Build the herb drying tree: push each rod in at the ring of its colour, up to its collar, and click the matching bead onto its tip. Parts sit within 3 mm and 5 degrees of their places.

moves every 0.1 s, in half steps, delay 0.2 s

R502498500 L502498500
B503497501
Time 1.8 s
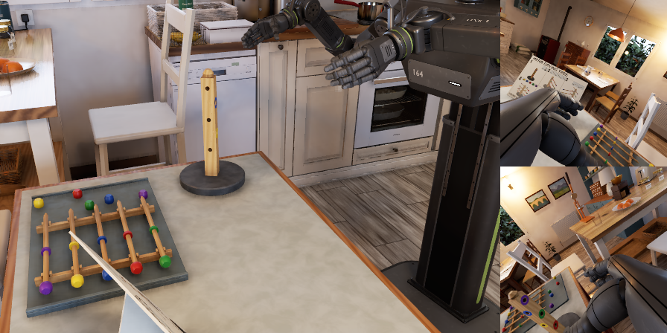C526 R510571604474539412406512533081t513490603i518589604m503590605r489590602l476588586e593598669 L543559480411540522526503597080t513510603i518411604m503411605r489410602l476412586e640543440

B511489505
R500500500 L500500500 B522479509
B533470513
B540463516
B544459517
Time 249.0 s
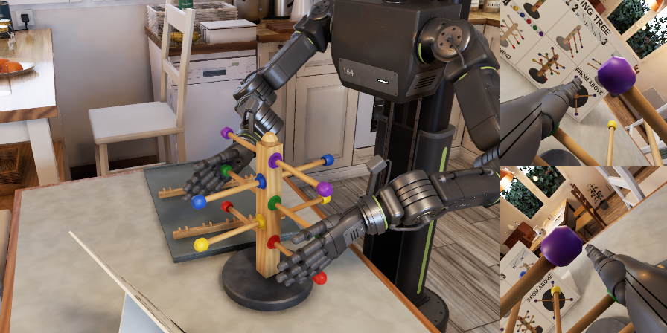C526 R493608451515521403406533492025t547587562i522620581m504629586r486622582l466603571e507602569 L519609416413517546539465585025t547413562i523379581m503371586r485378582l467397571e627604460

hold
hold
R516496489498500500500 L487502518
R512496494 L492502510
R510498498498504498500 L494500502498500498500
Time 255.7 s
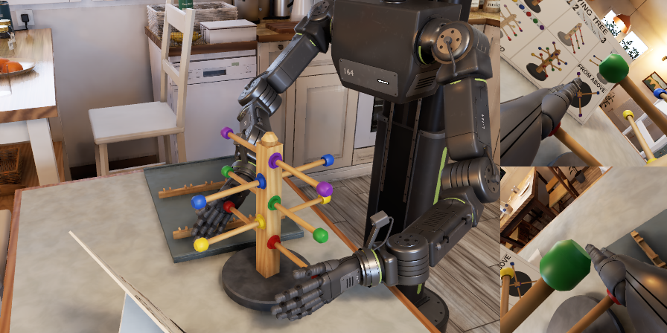C526 R493630452520529406416554499025t547587562i522620581m504629586r486622582l466603571e510605568 L519628415412506546545488588025t547413562i523379581m503371586r485378582l467397571e617618472

R500498502 L498498508
hold
R498498506e496494500
R496498510e494494504 L500498506
R493498514e492496508 L502498500
R491496520 L508496494
R491482538502498506500 L521494477
R492468556503496514500 L536490459
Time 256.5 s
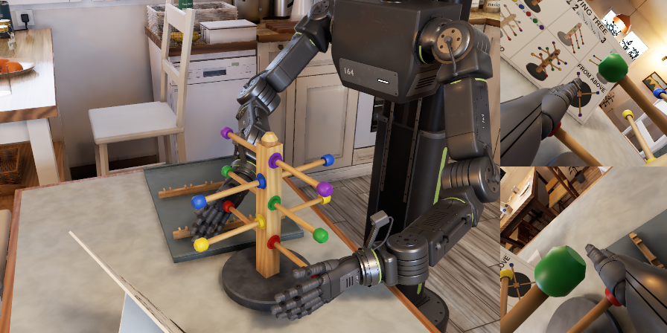C526 R492630453520529406416554499025t547587562i522620581m504629586r486622582l466603571e508604570 L519628415412506546545488588025t547413562i523379581m503371586r485378582l467397571e617618472

R511464566507492524500 L552486446
R536468565511490534500e472502555 L566480440
R554472562512486541500e478502545 L578478437
R562474560512486543500e480500539 L578476439
R564476560512484543500e483498535 L556482458
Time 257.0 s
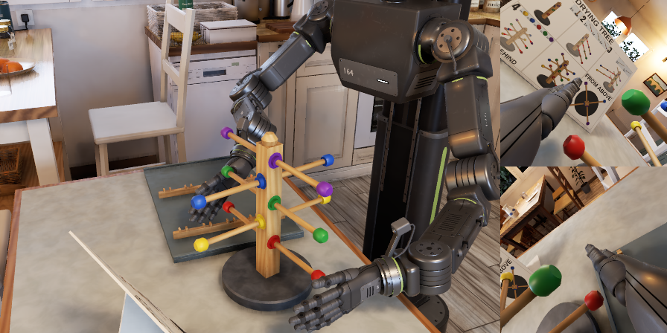C526 R494625465519537409409541498025t547587562i522620581m504629586r486622582l466603571e502605581 L528626405412506546545488588025t547413562i523379581m503371586r485378582l467397571e619613467

R564480560514484543500e485496531 L527490481
R560484562514484543500e485494529
R560490566516484541500e485494529
R557498570519482539500e485492531
R557504572521480537500e485490531
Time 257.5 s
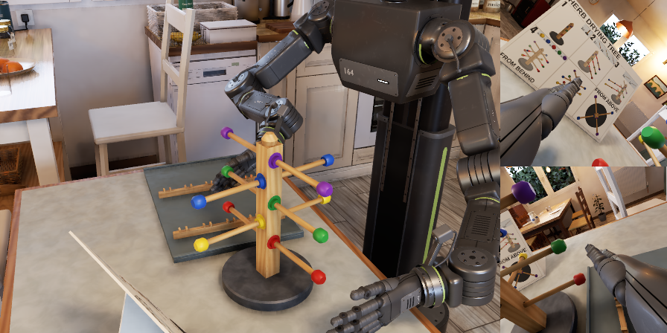C526 R508621478514551415401510490025t547587562i522620581m504629586r486622582l466603571e499605589 L537623398412506546545488588025t547413562i523379581m503371586r485378582l467397571e620611465

R553514578525480535500e485490535
R549522582527478535500e487490536
R547530586529478533500e494502542
R545536588529478531500e530550565
R543544590531478527500e561584586
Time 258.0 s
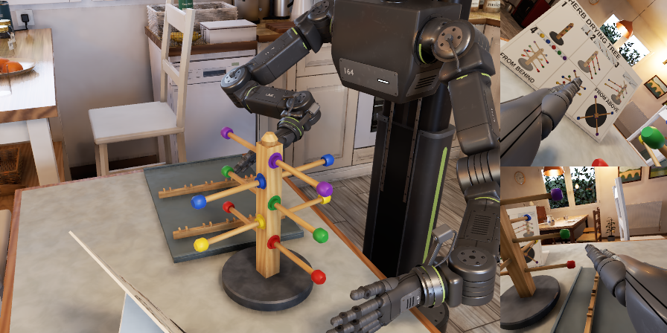C526 R519624495509568427404486475025t547587562i522620581m504629586r486622582l466603571e496603596 L537623398411506546545488588025t547413562i523379581m503371586r485378582l467397571e620610465

R538550594533478525500e578590597
R536554595535478525500e572568595
R534558595535478523500e561544588
R532562593535478523500e551528582
R532562593535480521500e543516580
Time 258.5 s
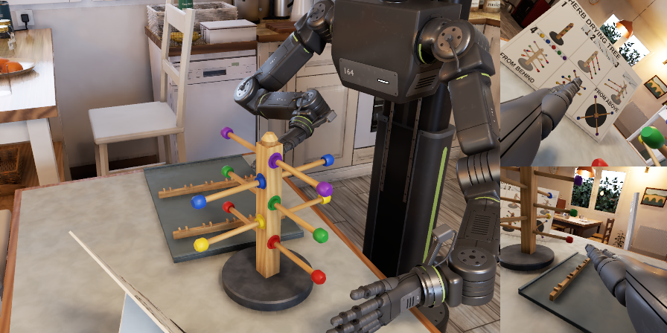C526 R527635515504585447414475455025t547587562i522620581m504629586r486622582l466603571e510618616 L537623398411506546545488588025t547413562i523379581m503371586r485378582l467397571e620610465

R532564595535480523500e539508576
R533564591533480521500e545506574
R529570571525484517500e556510566
R522570547518490511500e560514552
R513550525e545510532
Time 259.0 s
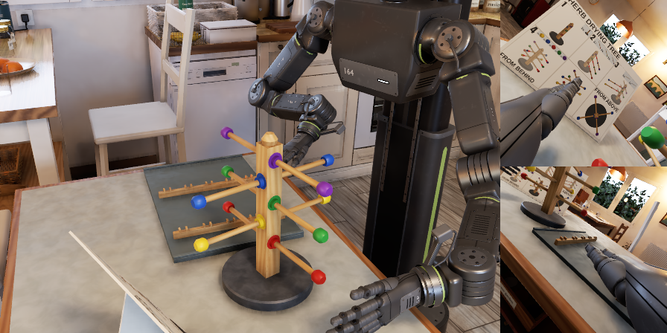C526 R534649536495595470427476436025t547587562i522620581m504629586r486622582l466603571e520621633 L537623398411506546545488588025t547413562i523379581m503371586r485378582l467397571e620610465

R506526512e523506515
R502506504
hold
R500498500500500500500
hold
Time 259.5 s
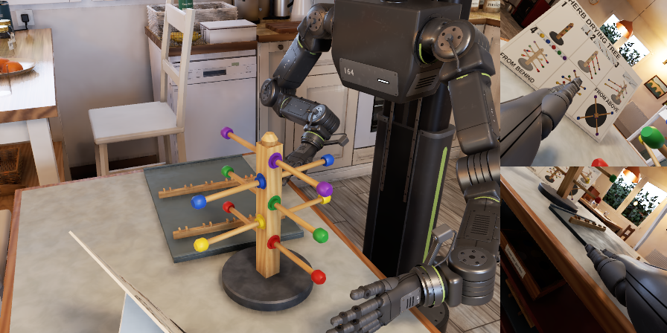C526 R536657540492597476430477432025t547587562i522620581m504629586r486622582l466603571e526623637 L537623398411506546545488588025t547413562i523379581m503371586r485378582l467397571e620610465

R500502502
R496510500
R490518500e508502504
R484516495e510502504
R480508495e510502504
R474502493
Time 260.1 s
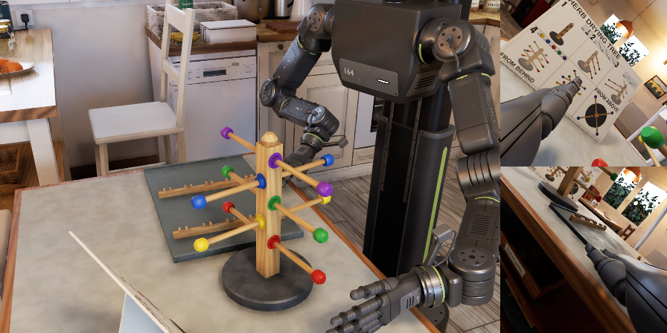C526 R535659540492597476430477432025t547587562i522620581m504629586r486622582l466603571e526623638 L537623398411506546545488588025t547413562i523379581m503371586r485378582l467397571e620610465

R468500491
R456500486m499501499r498501499
R449500482
R439498480
R433498477r497502498
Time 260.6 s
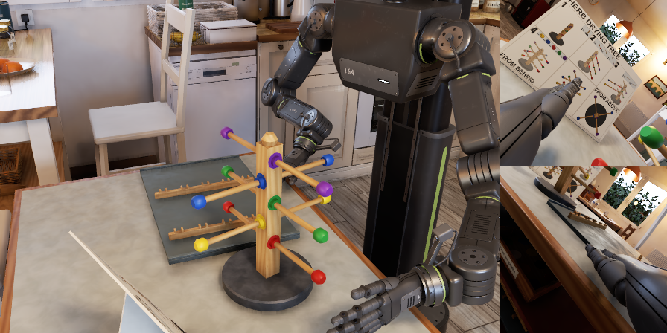C526 R529660538492597476430477432025t547587562i522620581m505629586r487621583l466603571e524622637 L537623398411506546545488588025t547413562i523379581m503371586r485378582l467397571e620610465

R429498477
R425498475
R423498473r498500500e459482478
R421498473m499500498r498499500
R421498473
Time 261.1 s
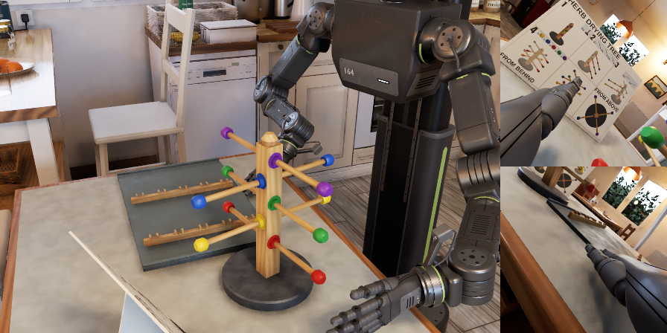C526 R514660532492597476430477432025t547587562i522620581m504629586r485621583l466603571e518620633 L537623398411506546545488588025t547413562i523379581m503371586r485378582l467397571e620610465

R423498475r498503496
R429498477m498500499r498504495
R437498480m498501498r499504495
R458496486m499499501r499504495
Rm501500501
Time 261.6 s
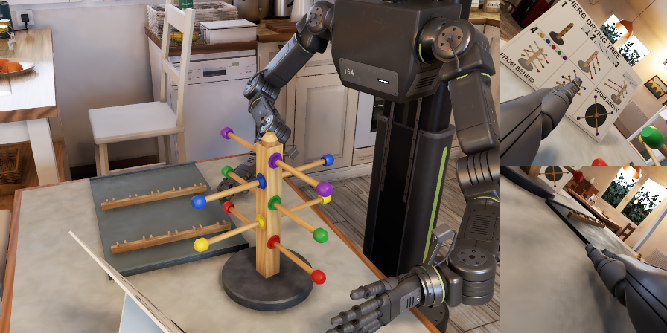C526 R498660526492597476430477432024t547587562i522620581m503628585r484621583l466603571e511617628 L537623398411506546545488588025t547413562i523379581m503371586r485378582l467397571e620610465

Rm501499503r499503497
Rm501499502r499503496
R500500502m500501500
R500500500r501499501
R492500494r501498503
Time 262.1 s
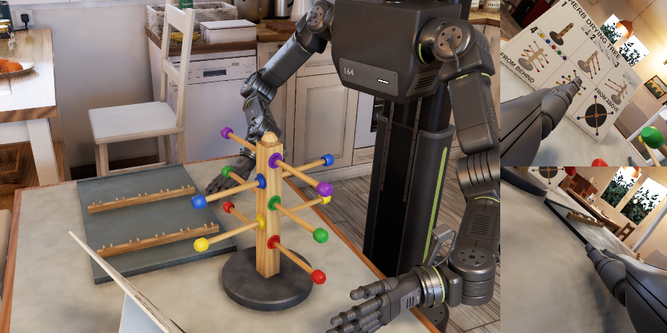C526 R494660525492597476430477432024t547587562i522620581m503627587r484624579l466603571e510616627 L537623398411506546545488588025t547413562i523379581m503371586r485378582l467397571e620610465

R483500483m500501499
R469500469m500500499
R460500456m500502497
R452500448m500501498e478494445
R448500444m500502497
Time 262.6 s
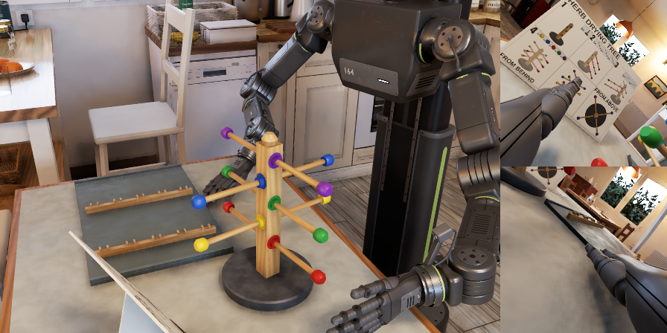C526 R491660521492597475430477432024t547587562i522620581m504627588r485622582l466603571e509617622 L537623398411506546545488588025t547413562i523379581m503371586r485378582l467397571e620610465

R444500442m500501499
R444500442
R448500444
R452498448
R460498458
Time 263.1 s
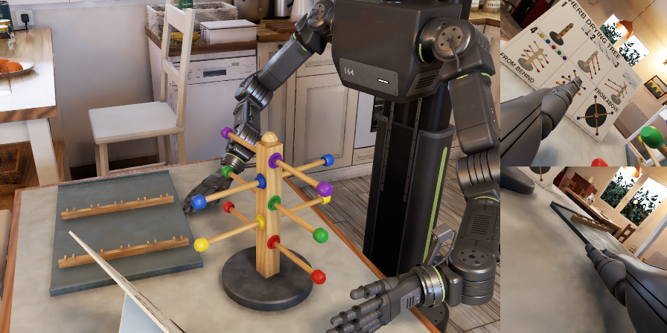C526 R480660508491597475430477432025t547587562i522620581m504629585r486622582l466603571e505615609 L537623398411506546545488588025t547413562i523379581m503371586r485378582l467397571e620610465

R469498467r499500500
R481500481
hold
Rr499501499
Rr499501498
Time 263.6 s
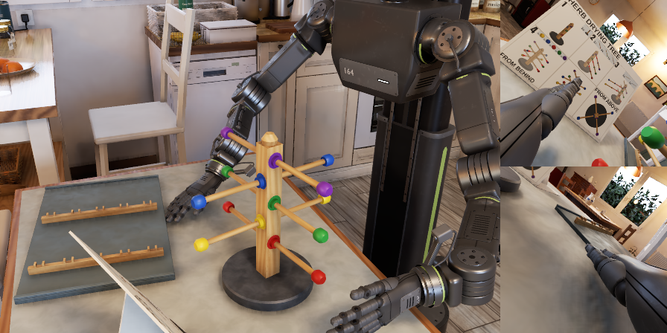C526 R472660500491597475430477433025t547587562i522620581m504629585r485622582l466603571e504614601 L537623398411506546545488588025t547413562i523379581m503371586r485378582l467397571e620610465

hold
Rr499501498
Rr499499500
R508492508
R515484515r500499501
